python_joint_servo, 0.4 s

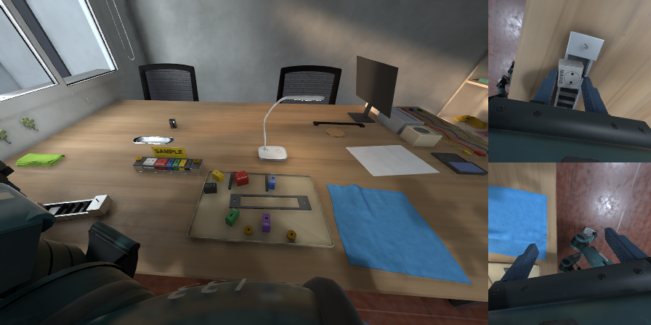R joints 133 85 -111 116 -77 107 -94, 340 -402 976, 0 1 -100, -81 -59 -1, 110. L joints 104 118 -96 65 -98 94 -110, 93 759 836, 0 -1 -100, 84 54 -1, 42. Torso joints 290. Base. Head 24 40. Camera 107 34 1227, 70 31 -64, 41 -91 0
right.servo_j([2.317, 1.491, -1.944, 2.022, -1.349, 1.872, -1.647])
right.gripper.move(0.110)
left.servo_j([1.818, 2.059, -1.678, 1.141, -1.715, 1.637, -1.912])
left.gripper.move(0.042)
torso.move(0.290)
base.move(0.000, 0.000, 0.000)
head.move(0.418, 0.700)

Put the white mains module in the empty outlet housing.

left.gripper.move(0.058)
head.move(0.415, 0.700)
